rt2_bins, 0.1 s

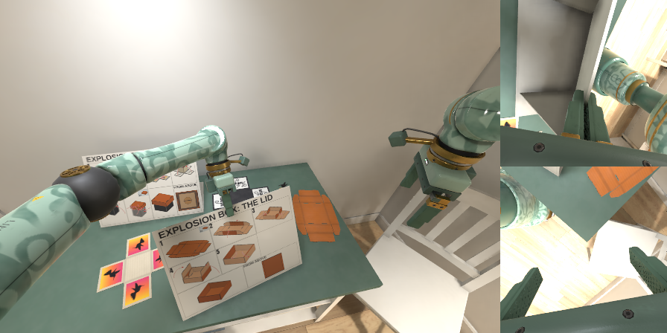R 386 -362 1188, 1 0 -100, 91 -41 1, 110. L 460 57 1050, -46 -19 -87, -80 -34 50, 3. Base. Camera 110 -1 1536, 75 -1 -66, -1 -100 0

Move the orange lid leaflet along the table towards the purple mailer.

0 128 128 128 128 128 128 0 128 128 137 128 128 128 254 128 128 128
